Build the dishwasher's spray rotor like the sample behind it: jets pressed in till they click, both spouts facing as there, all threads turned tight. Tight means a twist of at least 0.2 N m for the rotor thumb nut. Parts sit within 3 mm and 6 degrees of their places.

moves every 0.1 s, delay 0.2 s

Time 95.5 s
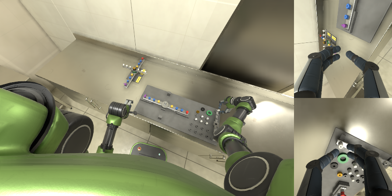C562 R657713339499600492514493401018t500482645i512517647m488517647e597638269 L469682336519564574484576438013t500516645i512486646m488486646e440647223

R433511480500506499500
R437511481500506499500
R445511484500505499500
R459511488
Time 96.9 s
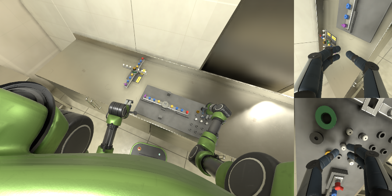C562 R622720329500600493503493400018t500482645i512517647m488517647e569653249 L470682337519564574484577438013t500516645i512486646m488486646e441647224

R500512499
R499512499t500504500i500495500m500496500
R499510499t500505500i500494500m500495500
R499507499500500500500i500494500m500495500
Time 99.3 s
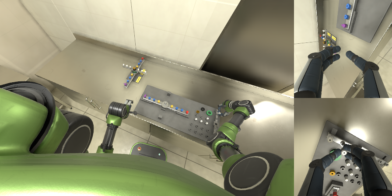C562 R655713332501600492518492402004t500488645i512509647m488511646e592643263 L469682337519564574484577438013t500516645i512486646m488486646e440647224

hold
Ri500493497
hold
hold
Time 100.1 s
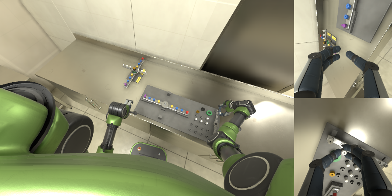C562 R655714332502600492519492402004t500488645i512509647m488510646e592643264 L470682337519564574484577438013t500516645i512486646m488486646e440647224

R499509499
R499508499
R499507499
R499506499t500505498i500495498m500495498
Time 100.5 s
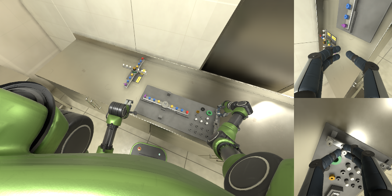C562 R655717332503600492518492402004t500488645i512509647m488510646e592643264 L470682337519564574484577438013t500516645i512486646m488486646e440647224

R499505499t500502499i500498499m500498499
Rt500499500i500501500m500501500
Rt500498500i500502500m500502500
Rt500497500i500503500m500504500
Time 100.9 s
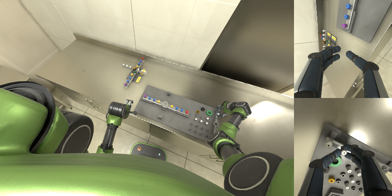C562 R655720332504600492518492402005t500488645i512509647m488510646e593642264 L470682337519564574484577438013t500516645i512486646m488486646e440647224

R499499499t500496500i500504500m500505500
R499497500i500504500
R499492500t500499500i500503500
R499486499t500499500i500504500
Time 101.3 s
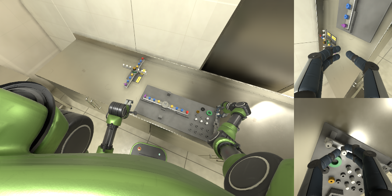C562 R655720332504600492518492402010t500486645i512512647m488513646e593642264 L470682337519564574484577438013t500516645i512486646m488486646e440647224

R499483496
R500483494t500499501i500502500
R501488489
R502494486
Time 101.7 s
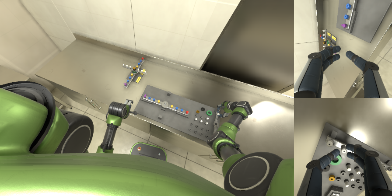C562 R655717332504600492518492402016t500483645i512516647m488516646e592643264 L470682337519564574484577438013t500516645i512486646m488486646e440647224

R501499487
R501503491
R500508495
R499512497
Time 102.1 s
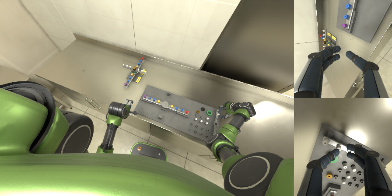C562 R656714328504600492518492402017t500482646i512517647m488516646e591644261 L470682337519564574484577438013t500516645i512486646m488486646e440647224

R499513499t500499500
R499515498499500500500
R499515497
R499513496t500495502
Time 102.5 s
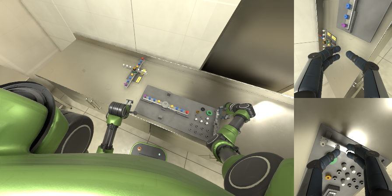C562 R657716328504600493518492402015t500485644i512517647m488516646e592644261 L470682337519564574484577438013t500516645i512486646m488486646e441647224

R499505496t500493503
R499497497t500492504
R498493502t500492504
R497491507t500493504
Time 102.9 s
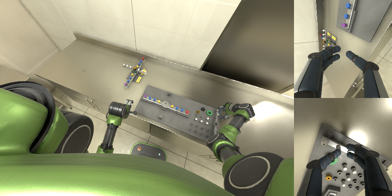C562 R657717329504600494518493402013t500486643i512517647m488516646e593644262 L470682337519564574484577438013t500516645i512486646m488486646e442647224

R497492509t500494503
Rt500500501
Rt500504498
hold
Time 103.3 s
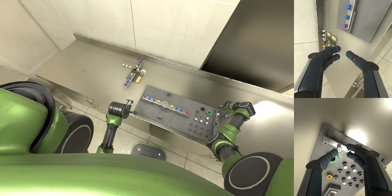C562 R656714330503600492519491402022t500478647i512517647m488516646e591644262 L469682337519564574484576438013t500516645i512486646m488486646e440647224

hold
hold
hold
R491496497500502500500
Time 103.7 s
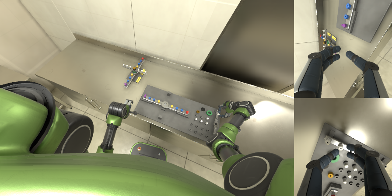C562 R656714330504600492519491402018t500482646i512517647m488516646e592644262 L470682337519564574484577438013t500516645i512486646m488486646e441647224

R482493494500504500500
R466498490500508501500
R455506487501510501500
R450512486501511502500
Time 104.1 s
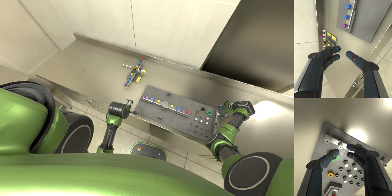C562 R654713330504600492517491402018t500482645i512517647m488516646e589645261 L469682337519564574484576438013t500516645i512486646m488486646e440647224

R453513487501511501500
R464513491500509501500
R476513494
R488510497500503501500
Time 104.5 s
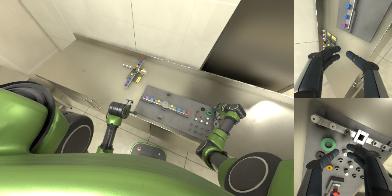C562 R639716326501600492505492400018t500482645i512517647m488516646e577651253 L470682337519564574484577438013t500516645i512486646m488486646e441647224

hold
hold
hold
hold
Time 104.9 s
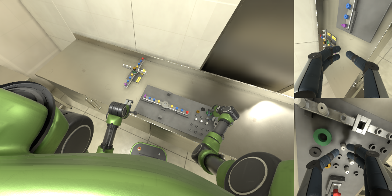C562 R633719324500600492500492400018t500482645i512517647m488516646e573652250 L470682337519564574484576438013t500516645i512486646m488486646e441647224

hold
R499499499
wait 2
R499504499
R499509499500500499500
R499512499
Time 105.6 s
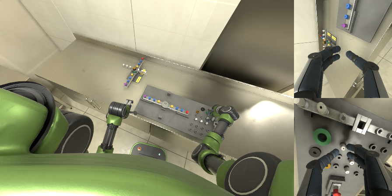C562 R633720324500600492500492400018t500482645i512517647m488516646e573652250 L470682337519564574484577438013t500516645i512486646m488486646e441647224

R499513499t500504500i500496500m500497500
R499510499t500505500i500495500m500496500
R499507499t500505500i500495500m500496500
Rt500505500i500495500m500496500
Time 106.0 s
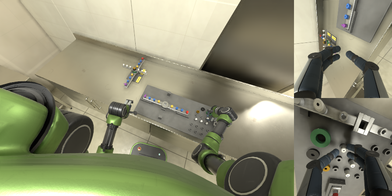C562 R633723324500600492500492400017t500483645i512517647m488516646e573652250 L470682337519564574484577438013t500516645i512486646m488486646e441647224

Rt500505500i500495500m500496500
Rt500501500i500499500m500496500
R500499499t500503499i500498499m500499500
R500492499t500506497i500495498m500497498
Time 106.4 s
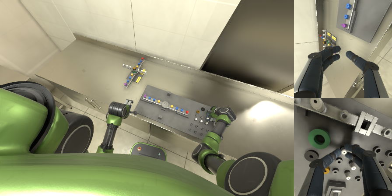C562 R633725324500600492500492400007t500488646i512512647m488512646e573652250 L470682337519564574484577438013t500516645i512486646m488486646e440647224

R500485499t500509496i500493497m500495497
R504478499501498500500m500494497
R510478498500497500500t500508497m500493498
R522479498500494500500i500494498
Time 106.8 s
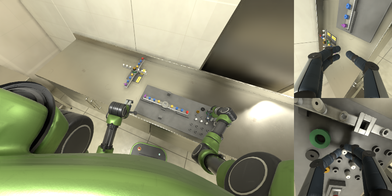C562 R633723324501600492500492400005t500489645i512510647m488511646e573652250 L470682337519564574484577438013t500516645i512486646m488486646e441647224

R532483497500492500500
R537486496500491500500
R536488496500491500500
R530491497500492500500
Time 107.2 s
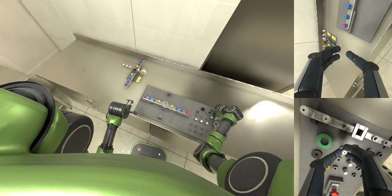C562 R639716324501600492505492400004t500490645i512510646m488511646e577651252 L470682337519564574484577438013t500516645i512486646m488486646e441647224

R523494497500494500500
R513497498
hold
hold
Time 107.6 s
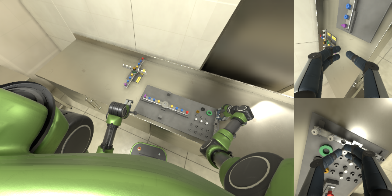C562 R650714323501600493515493401004t500490645i512510646m488511646e584648256 L469682337519564574484577438013t500516645i512486646m488486646e440647224

hold
hold
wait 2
R500503500499500500500
R500507500498500500500
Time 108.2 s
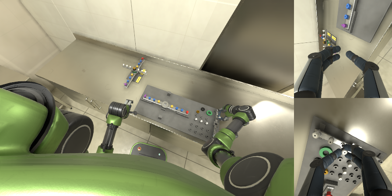C562 R651713323502600493516492402004t500490645i512510646m488511646e586648256 L470682337519564574484577438013t500516645i512486646m488486646e440647224

R500509500
R499510500498500501500
R499509499
R499508500
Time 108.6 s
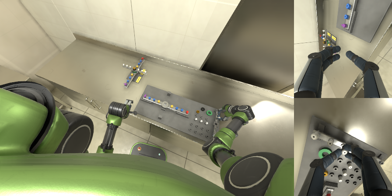C562 R652716323501600491516491402004t500490645i512510646m488511646e587647257 L470682337519564574484577438013t500516645i512486646m488486646e440647224

R499507499
R499506500t500505498i500495498m500495498
R499505499t500502499i500498499m500498499
Rt500499500i500501500m500501500
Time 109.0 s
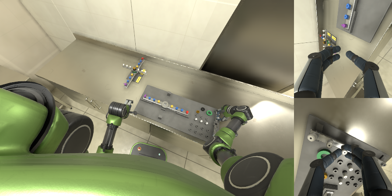C562 R651719323500599490516490402004t500490645i512510646m488511646e588646258 L470682337519564574484577438013t500516645i512486646m488486646e440647224

Rt500498500i500502500m500502500
Rt500497500i500503500m500503500
R499499499t500496500i500505500m500505500
R499497499t500495500i500506500m500505500
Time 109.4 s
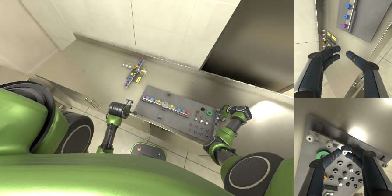C562 R652720323501599490516490402007t500488645i512512646m488513646e588646258 L470682337519564574484577438013t500516645i512486646m488486646e441647224

R499492499i500504500
R499487499m500501500
R500484497
R500484494
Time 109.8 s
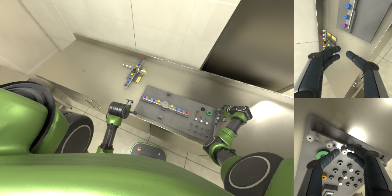C562 R651719323501599490516490402017t500483645i512517646m488517646e587646258 L470682337519564574484577438013t500516645i512486646m488486646e440647224

R501489489
R501494485
R501499486
R500502490
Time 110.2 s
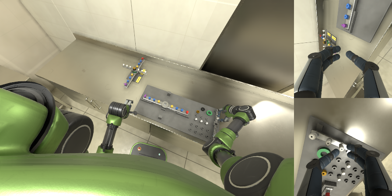C562 R652714321501599490516490402018t500482645i512517647m488517646e587647257 L470682337519564574484577438013t500516645i512486646m488486646e440647224

R500507495
R499512498
R499513499
R499515498t500498501
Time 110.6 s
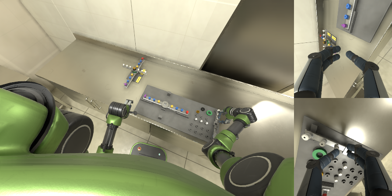C562 R652715318501600490516490402017t500483645i512517647m488517646e586648255 L470682337519564574484577438013t500516645i512486646m488486646e440647224

R499514497t500496502
R499512496t500494503
R499505496t500493504
R499497498t500492505
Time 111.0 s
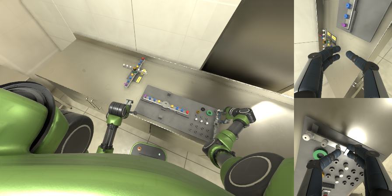C562 R654717319501600491516491402014t500487643i512517647m488517646e588647256 L470682337519564574484577438013t500516645i512486646m488486646e442647224

R499493503t500491505
R498491508
R498492509t500493502
Rt500500499
